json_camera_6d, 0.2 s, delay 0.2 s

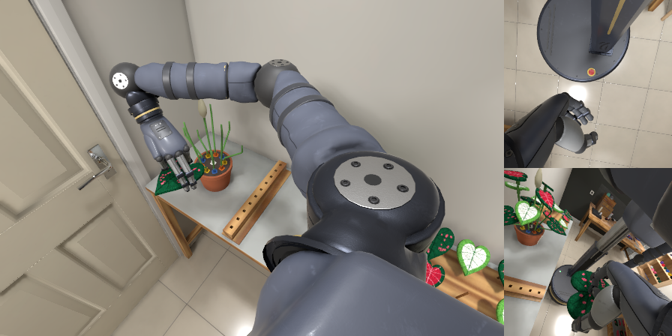R -170 -2 603, 4 67 74, 65 55 -52, 61, tips 13 -4 124, 20 35 72, 4 109 127, -13 109 122, -19 34 62. L -51 1000 507, 22 97 -7, 9 -9 -99, 21, tips 15 -29 124, 21 -64 125, 4 -65 125, -12 -65 122, -28 -67 109. Base. Head -56 49. Camera 1635, 0 -66 -75
{"right": {"position": [-0.170, -0.002, 0.603], "rotation": [0.758, -0.505, 0.412, 0.651, 0.549, -0.525], "gripper": 0.061, "thumb": [0.013, -0.004, 0.124], "index": [0.020, 0.035, 0.072], "middle": [0.004, 0.109, 0.127], "ring": [-0.013, 0.109, 0.122], "little": [-0.019, 0.034, 0.062]}, "left": {"position": [-0.051, 1.000, 0.507], "rotation": [0.972, -0.209, 0.103, 0.087, -0.088, -0.992], "gripper": 0.021, "thumb": [0.015, -0.029, 0.124], "index": [0.021, -0.064, 0.125], "middle": [0.004, -0.065, 0.125], "ring": [-0.012, -0.065, 0.122], "little": [-0.028, -0.067, 0.109]}, "base": [0.000, 0.000, 0.000], "head": [-0.977, 0.849]}

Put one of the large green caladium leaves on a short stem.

{"right": {"position": [-0.169, -0.002, 0.601], "rotation": [0.758, -0.504, 0.413, 0.651, 0.550, -0.523], "gripper": 0.046, "thumb": [0.012, 0.004, 0.125], "index": [0.020, 0.035, 0.072], "middle": [0.004, 0.104, 0.128], "ring": [-0.012, 0.105, 0.123], "little": [-0.019, 0.035, 0.062]}, "left": {"position": [-0.051, 1.001, 0.507], "rotation": [0.973, -0.208, 0.104, 0.088, -0.087, -0.992], "gripper": 0.021, "thumb": [0.015, -0.029, 0.125], "index": [0.021, -0.064, 0.125], "middle": [0.004, -0.065, 0.126], "ring": [-0.012, -0.065, 0.122], "little": [-0.028, -0.067, 0.109]}, "base": [0.062, 0.000, 0.000], "head": [-0.977, 0.849]}
